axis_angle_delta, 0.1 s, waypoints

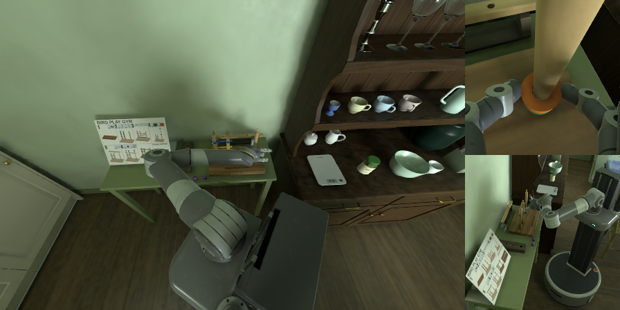R 169 -572 860, 8 -72 -69, -99 -15 5, 44, tips 0 -36 176, 30 103 173, 0 31 178, -30 94 177. Base. Head -62 52. Camera -25 90 1693, 29 -54 -79, -88 -47 0

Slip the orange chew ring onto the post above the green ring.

position: 0.1 0.0 0.0; rotation: 0.03 0.24 0.97 0.6; gripper: 15.0; thumb: 0.0 -5.6 -0.1; index: 0.0 -0.7 0.3; middle: 0.0 5.1 0.2; ring: 0.0 -0.3 0.1
base: -0.1 0.0 0.0
head: 0.8 0.0
